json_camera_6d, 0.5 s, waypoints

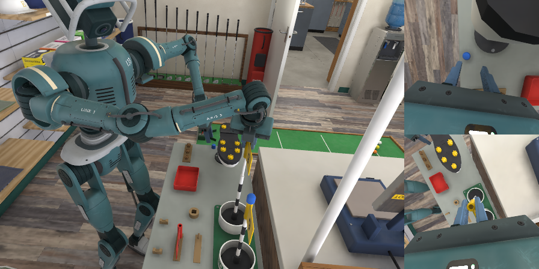R 142 30 795, 6 58 81, 95 21 -22, 16. L 39 17 1343, 21 84 49, -27 54 -80, 44. Base. Camera 836, 6 -82 -56
{"right": {"position": [0.142, 0.030, 0.795], "rotation": [0.292, -0.790, 0.538, 0.955, 0.206, -0.215], "gripper": 0.016}, "left": {"position": [0.039, 0.017, 1.343], "rotation": [0.939, -0.038, -0.342, -0.269, 0.536, -0.800], "gripper": 0.044}, "base": [0.000, 0.000, 0.000]}

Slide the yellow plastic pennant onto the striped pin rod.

{"right": {"position": [0.139, 0.073, 0.826], "rotation": [0.292, -0.791, 0.538, 0.955, 0.206, -0.216], "gripper": 0.000}, "left": {"position": [0.049, 0.016, 1.346], "rotation": [0.907, 0.011, -0.421, -0.366, 0.515, -0.775], "gripper": 0.044}, "base": [0.000, 0.000, 0.000]}
